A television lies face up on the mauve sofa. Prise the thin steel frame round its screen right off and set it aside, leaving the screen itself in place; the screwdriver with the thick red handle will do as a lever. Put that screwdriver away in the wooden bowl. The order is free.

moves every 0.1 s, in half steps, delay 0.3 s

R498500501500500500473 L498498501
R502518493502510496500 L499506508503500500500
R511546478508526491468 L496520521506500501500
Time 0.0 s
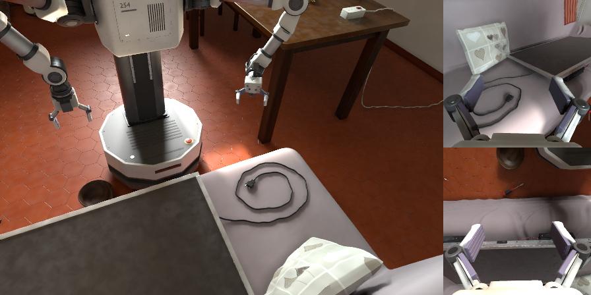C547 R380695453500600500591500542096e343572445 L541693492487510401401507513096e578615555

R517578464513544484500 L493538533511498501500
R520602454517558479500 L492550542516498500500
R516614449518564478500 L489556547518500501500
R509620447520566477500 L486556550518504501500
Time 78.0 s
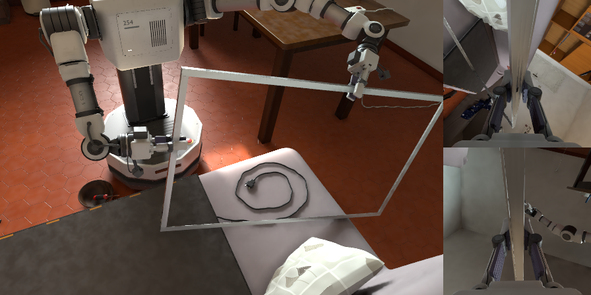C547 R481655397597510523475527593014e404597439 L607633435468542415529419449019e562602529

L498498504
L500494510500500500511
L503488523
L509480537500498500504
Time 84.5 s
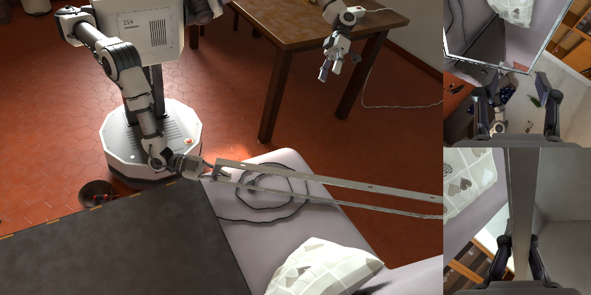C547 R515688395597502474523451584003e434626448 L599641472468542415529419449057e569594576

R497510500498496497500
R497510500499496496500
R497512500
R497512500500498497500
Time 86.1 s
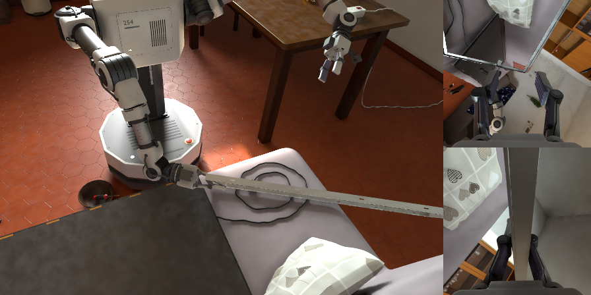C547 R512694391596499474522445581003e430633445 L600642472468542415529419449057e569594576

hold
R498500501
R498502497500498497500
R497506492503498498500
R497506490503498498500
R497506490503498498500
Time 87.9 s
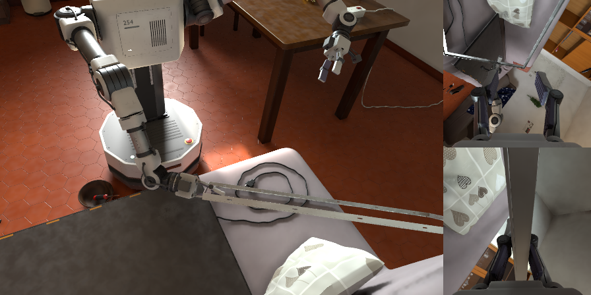C547 R511699385597500474521438576003e427640443 L599642472468542415529419449057e569594576

R496504495
R496504495502500499500
R496504495503500498500
R495504497
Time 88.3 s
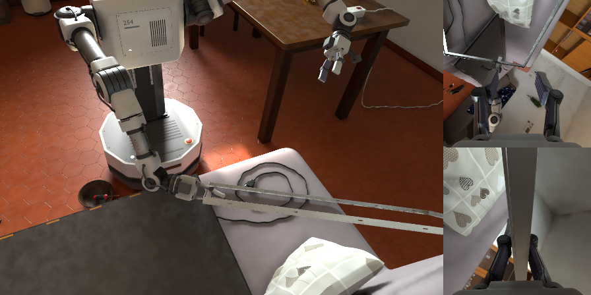C547 R511700383597501474521437575003e427642442 L599642472468542415529419449057e569594576

R495504497
R495506497500498497500
R495506497502500496500
R495504497503500498500
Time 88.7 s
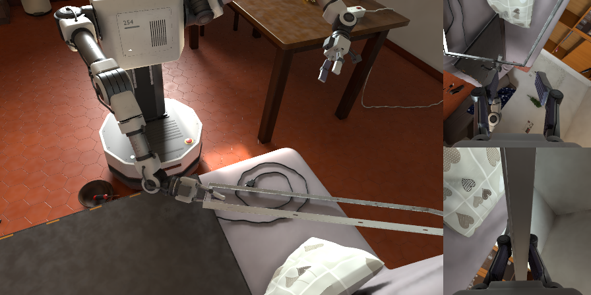C547 R511701382597502474521435573003e426644442 L599642472468542415529419449057e569593576

R495504497
hold
hold
hold
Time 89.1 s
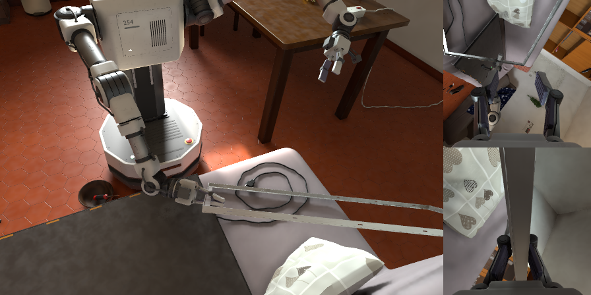C547 R511702381597502474521434572002e426646442 L599642472468542415529419449057e569593576

hold
R495496507
R496494508497500500500
R497490512496502501500
R497490512
R497490512496500501500
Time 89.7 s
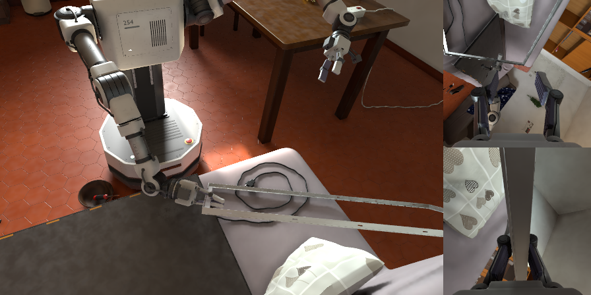C547 R511702381596502474521434572002e426647442 L599642472468542415529419449057e569593577

R497492510
R497494510497500500507
hold
R497498502499498498510
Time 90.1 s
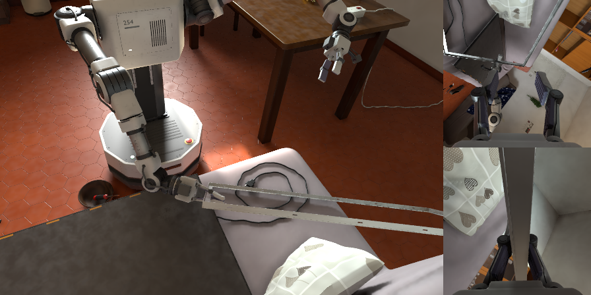C547 R511701382596503472524436573002e427642442 L599642472468542415529419449057e569593576

R497500502499498498506
R497496500499500498504
hold
hold
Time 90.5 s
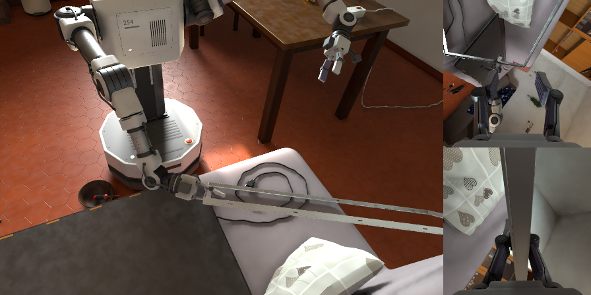C547 R511701383596503472524437574015e427641443 L599642472468542415529419449057e569594577

hold
hold
hold
hold
hold
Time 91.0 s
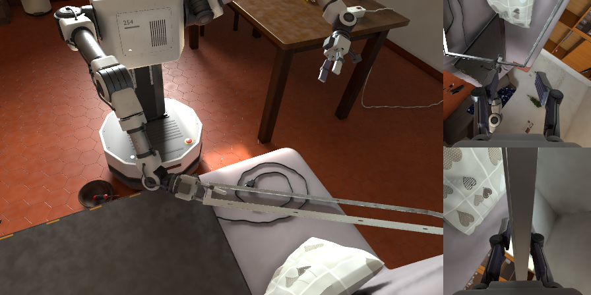C547 R511700383596502472523437574019e427641443 L599642472468542415529419449057e569593577

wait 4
R498498501
hold
hold
R498498501500500500510
hold
hold
hold
R498496501500500500521
hold
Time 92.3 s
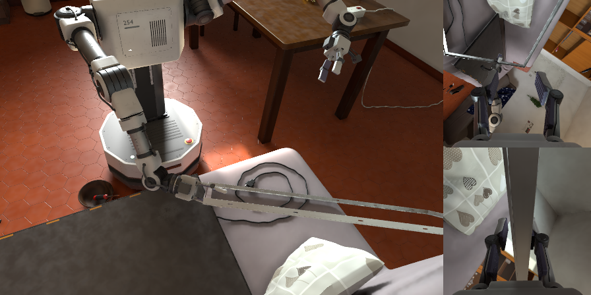C547 R511700383596503472524437574029e427641443 L599642472468542415529419449057e569593576

R497498502
hold
R494498502499500498509
R484496505
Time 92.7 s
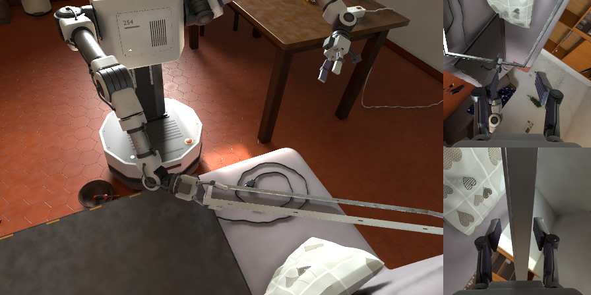C547 R511700383596503472524437574050e427641443 L599642472468542415529419449057e569593576

R471496508500500500503
R456496512
R447496517500500500503
R442496520
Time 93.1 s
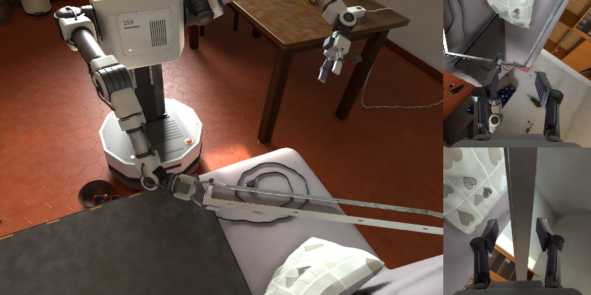C547 R509700384596502472523437574062e427641442 L599642472468542415529419449057e569593576

R442494520
R439494520
R441490522500498500505
R437478530
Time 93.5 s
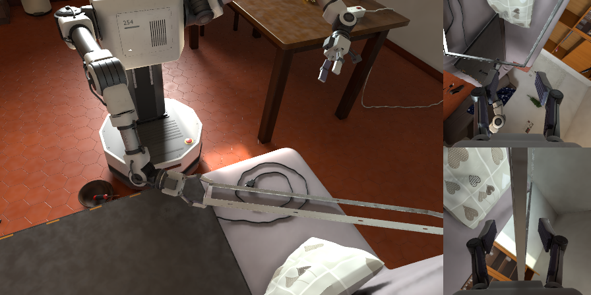C547 R499700387596503471524437574065e424634440 L599642472468542415529419449057e569594576

R433466538
R430458543499498498503
R431458545500498497505
R431458545
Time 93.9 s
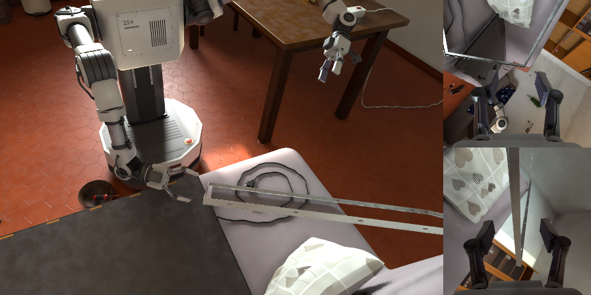C547 R486697392596503471524437574070e419626438 L599642472468542415529419449057e569594576

R432458543
R445464536
R458472528
R477484516
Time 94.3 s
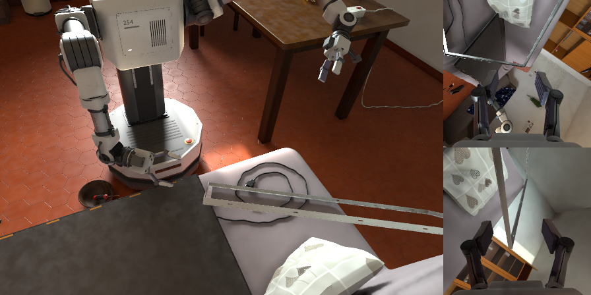C547 R472689400596502471524436573075e412614436 L599642472468542415529419449057e569594576

hold
hold
hold
hold
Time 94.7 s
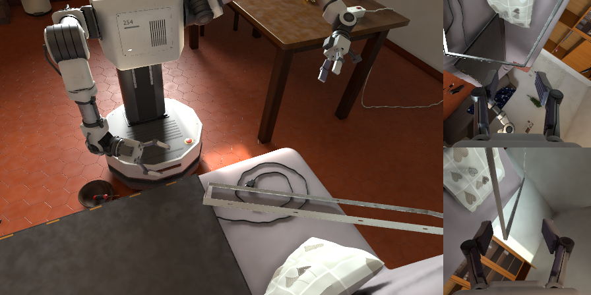C547 R465685405596502472523436574075e405607436 L599642472468542415529419449057e569594576

hold
hold
hold
hold
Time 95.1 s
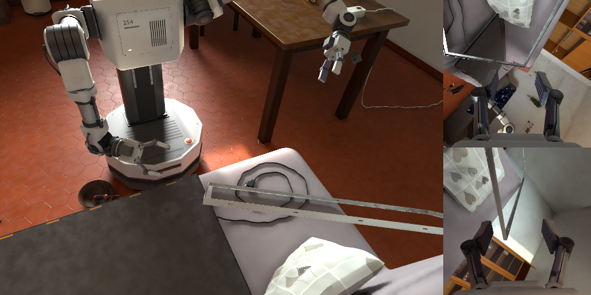C547 R465685405596502472523436574075e404607436 L599642472468542415529419449057e569594576

hold
hold
hold
hold
